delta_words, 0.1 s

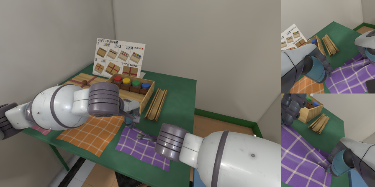R 122 554 332, 0 100 -1, 43 1 90, 0, tips 18 48 153, 26 64 155, 4 62 155. L -33 465 390, 0 100 0, -37 0 -93, 0, tips 22 -54 151, 30 -65 153, 6 -67 153. Base. Camera 1376, 1 60 80, 100 -1 0

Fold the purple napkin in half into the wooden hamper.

R right 1 down 2 near 1 tipaway 0t507528489i502481492m502489494 L right 0t503481492i499514494m500505497 B500500500
